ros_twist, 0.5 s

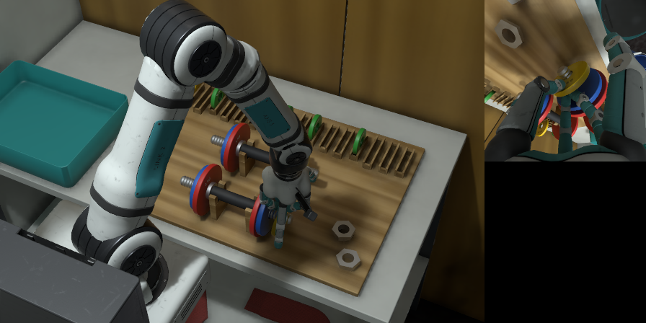R 458 -120 123, 17 12 -98, -1 99 13, 10, tips 0 -13 146, 90 -29 144, 7 10 146, -7 11 146, -89 -29 145. Base. Camera -482 -537 1354, 60 33 -73, 45 -89 -3

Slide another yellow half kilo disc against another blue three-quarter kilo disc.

twist: {linear: {x: 0.001, y: 0.001, z: 0.028}, angular: {x: 0.00, y: 0.00, z: 0.00}}
gripper: {position: 0.029}
thumb: {thumb_x: 0.000, thumb_y: -0.022, thumb_z: 0.000}
index: {index_x: 0.021, index_y: -0.007, index_z: -0.013}
middle: {middle_x: 0.016, middle_y: 0.019, middle_z: 0.001}
ring: {ring_x: -0.016, ring_y: 0.017, ring_z: 0.000}
little: {little_x: -0.021, little_y: -0.007, little_z: -0.012}
cmd_vel: {linear: {x: 0.000, y: 0.000}, angular: {z: 0.000}}
